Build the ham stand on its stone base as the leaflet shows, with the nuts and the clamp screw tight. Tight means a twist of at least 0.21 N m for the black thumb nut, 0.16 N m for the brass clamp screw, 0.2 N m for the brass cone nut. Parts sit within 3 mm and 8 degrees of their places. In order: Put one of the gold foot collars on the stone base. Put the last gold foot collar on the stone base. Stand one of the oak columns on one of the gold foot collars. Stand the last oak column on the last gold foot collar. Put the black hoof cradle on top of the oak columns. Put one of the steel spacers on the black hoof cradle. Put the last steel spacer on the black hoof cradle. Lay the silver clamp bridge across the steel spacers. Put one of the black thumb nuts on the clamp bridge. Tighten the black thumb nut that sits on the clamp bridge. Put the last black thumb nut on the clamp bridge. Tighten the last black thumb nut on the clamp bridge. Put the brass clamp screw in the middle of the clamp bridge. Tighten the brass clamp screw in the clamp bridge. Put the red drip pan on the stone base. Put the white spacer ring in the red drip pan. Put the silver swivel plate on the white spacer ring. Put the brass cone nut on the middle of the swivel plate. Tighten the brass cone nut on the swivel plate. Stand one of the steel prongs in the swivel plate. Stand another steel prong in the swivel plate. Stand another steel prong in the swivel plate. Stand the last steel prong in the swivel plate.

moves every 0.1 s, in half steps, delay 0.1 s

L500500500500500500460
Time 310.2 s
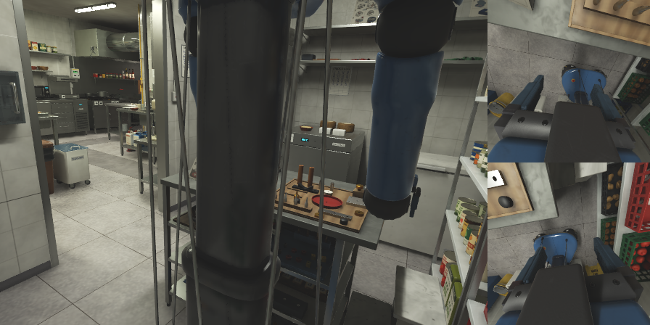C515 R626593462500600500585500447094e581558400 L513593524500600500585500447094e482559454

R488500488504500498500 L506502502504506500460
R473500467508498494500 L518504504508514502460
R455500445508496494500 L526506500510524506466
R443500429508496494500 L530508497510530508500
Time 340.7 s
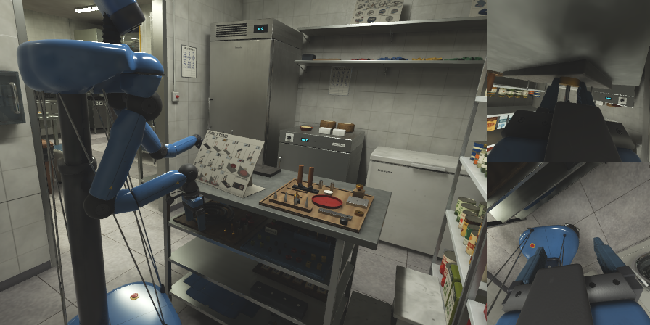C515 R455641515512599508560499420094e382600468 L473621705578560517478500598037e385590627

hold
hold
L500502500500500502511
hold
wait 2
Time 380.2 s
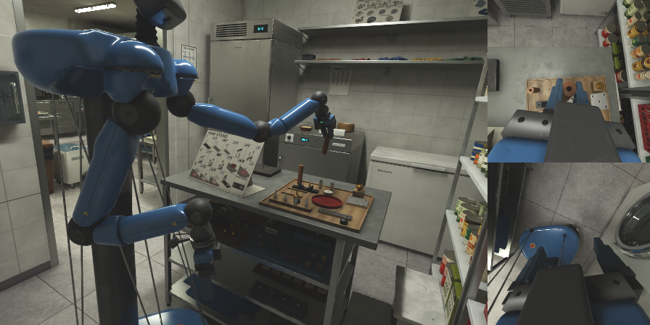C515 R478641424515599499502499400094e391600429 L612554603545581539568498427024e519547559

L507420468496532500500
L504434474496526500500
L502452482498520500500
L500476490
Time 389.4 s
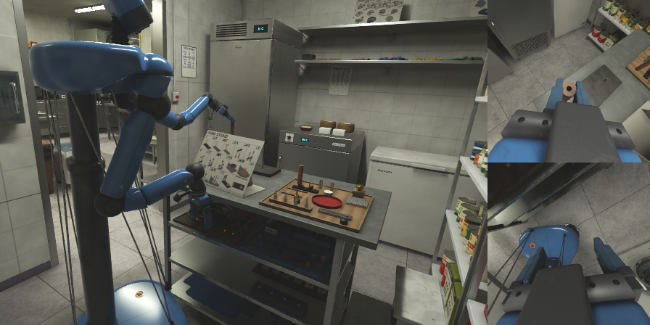C515 R460641521512599508562499421094e388600472 L488558727577562515519500402024e405554655

L500570500
L500570500
L500570498
L500568498
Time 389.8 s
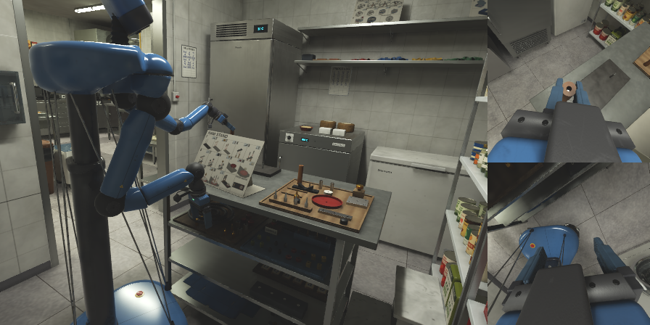C515 R460641521512599508562499421094e388600472 L488573727577562515519500402024e403560653

L498570500
L498568500
L498562500
L500552500
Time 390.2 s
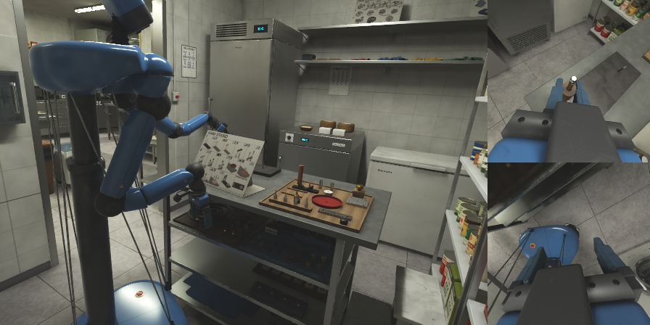C515 R460641521512599508562499421094e388600472 L488589727577562515519500402024e401565650

L500538500
L500522500
L500508500
hold
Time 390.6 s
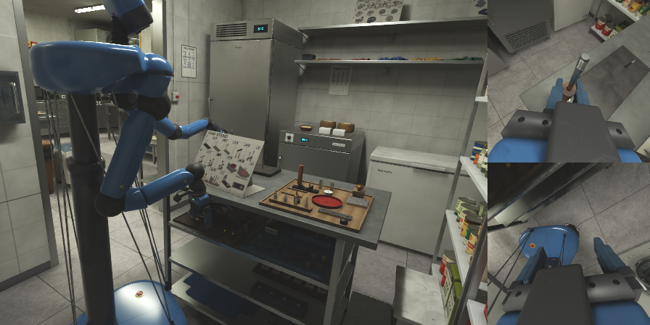C515 R460641521512599508562499421094e388600472 L488598727577562515519500402024e401567650

hold
hold
L498502500
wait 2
L500502500500500502514
hold
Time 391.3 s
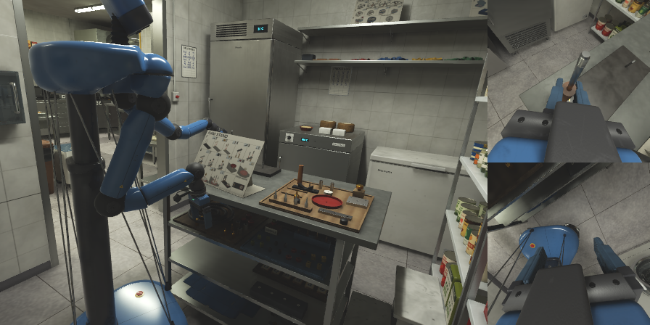C515 R460641521512599508562499421094e388600472 L488598727577562516519501402024e401567650

hold
hold
L500500500500500500500
hold
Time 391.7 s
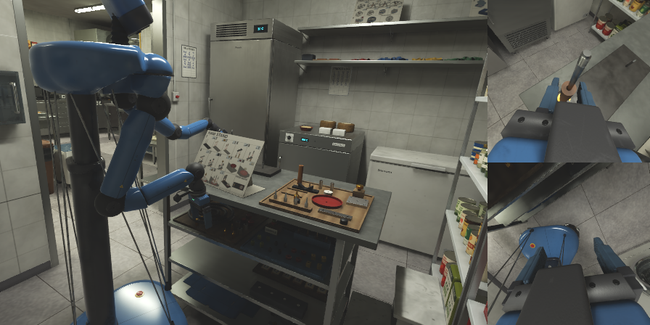C515 R460641521512599508562499421094e388600472 L488598727577562515519500402038e401567650

hold
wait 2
L482484498500500500508
L462470493
L446458489
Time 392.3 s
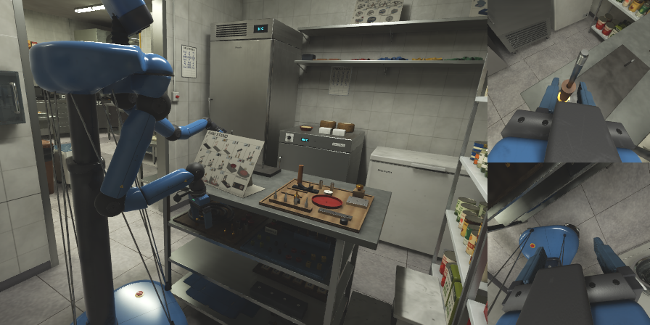C515 R460641521512599508562499421094e388600472 L485596727577562516519501402038e400568649

L440452491498496502500
L442456503494488508500
L450466515490480514500
L458470521488474516500
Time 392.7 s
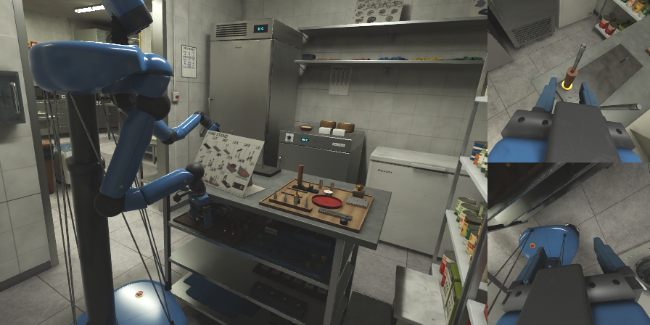C515 R460641521512599508562499421094e388600472 L473587726573566519526499403046e395573648

L460472523490470516500
L460474521492470514500
L460472521492468514500
L462472521492468512500
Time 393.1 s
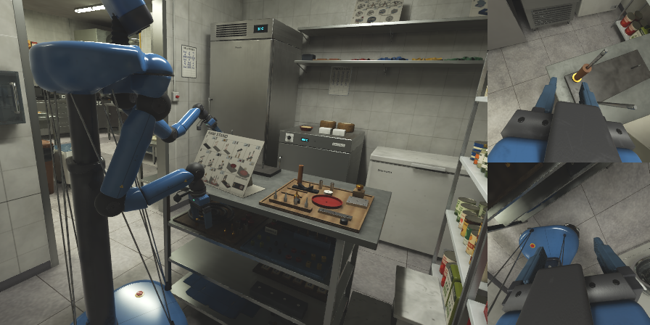C515 R460641521512599508562499421094e388600472 L463581731560575528547496412046e395571650

L464474519494468510500
L464476519494468508500
L466476519494468508500
L466476519496466508500
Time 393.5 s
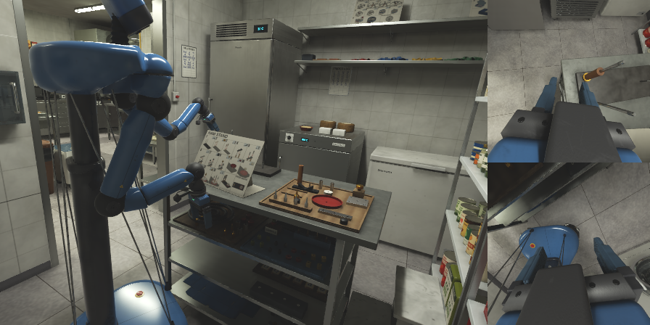C515 R460641521512599508562499421094e388600472 L455575736546580538568495427046e396568652

L468476517498468506500
L474482514498474504500
L480488510498482502500
L490492504500490500500
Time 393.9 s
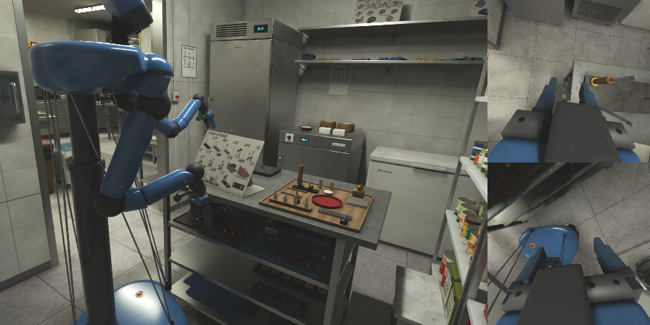C515 R460641521512599508562499421094e388600472 L449571739534583544582497443046e397565653

hold
L500500500
hold
L500498500
R500490500e500492500 L500490500e500490500
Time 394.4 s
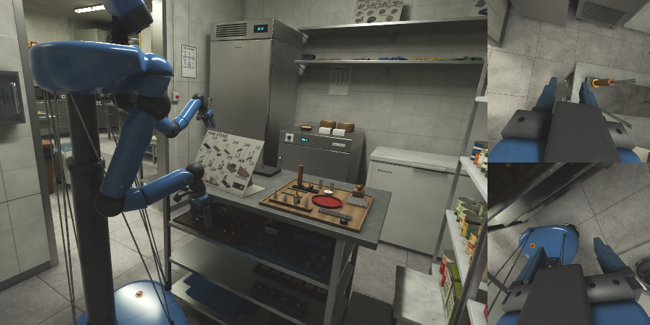C515 R460641521512599508562499421094e388600472 L448570739533583546584497445046e397565653

R500476500e500476500 L500476500e500474500
R500462500e500462500 L500460500e500460500
R500450500e502458500 L498450498e502454502
R500446500e502460502 L498446498e502452504
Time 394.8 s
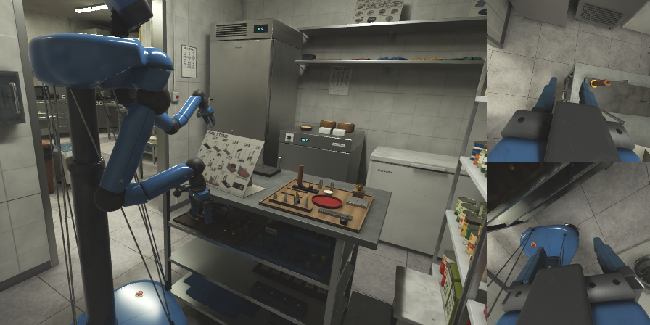C515 R460635521512599508562499421094e388595472 L448564740533583546584497445046e397560653

R500454500e500460500 L500454500e502456502
R500458498e500460500 L500458500e502458502
R500462498e498460500 L500462500e500460500
R500462500e500460500 L500462500e500460500
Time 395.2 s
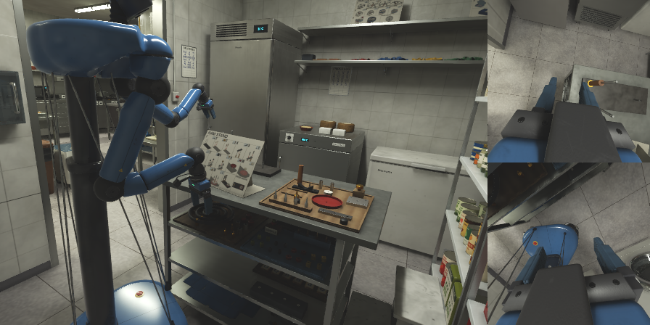C515 R460624521512599508562499421094e389586473 L448553739533583546584497445046e398550654

R498468500e498458498 L500468498e500464498
R498480500e498466496 L500480498e498472496
hold
hold
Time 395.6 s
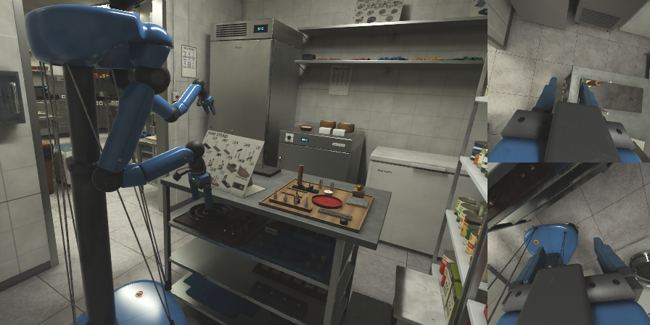C515 R460619521512599508562499421094e388578472 L448548739533583545584497445046e397542653

hold
hold
hold
B502496496
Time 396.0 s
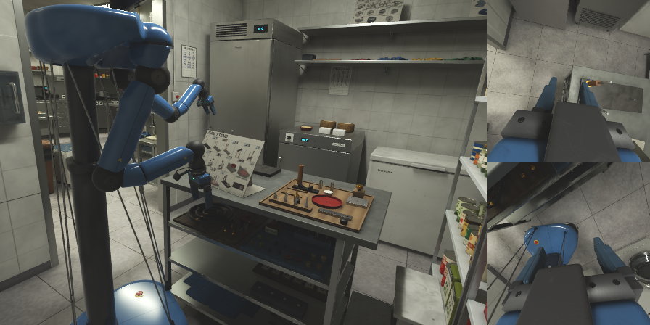C515 R460619521512599508562499421094e388577472 L448548739533583545584497445046e397542653

B506486484
B511473469
L512496492 B516461455
B519452445
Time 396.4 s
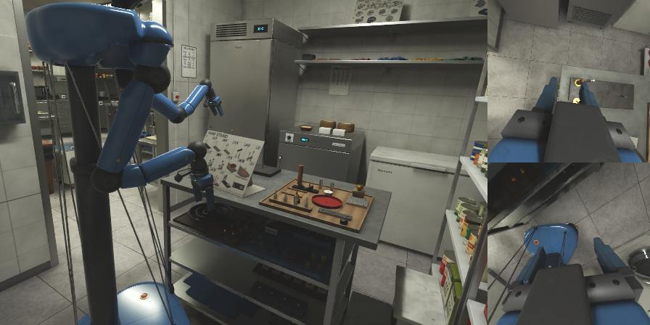C515 R465618511514599507556498417094e391577468 L467548731537583543580495440046e409542648

B520447440
B520448441
B518455447
B513465458
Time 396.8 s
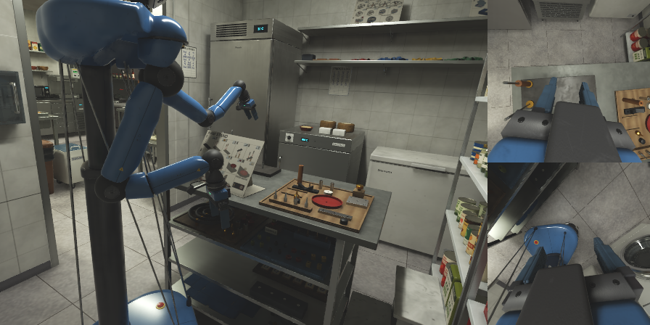C515 R483619479513599505541499409094e399577452 L525548693543583536568497427046e448542626

B508478473
B504491488
B505495491
L494504512498500500500 B512490482
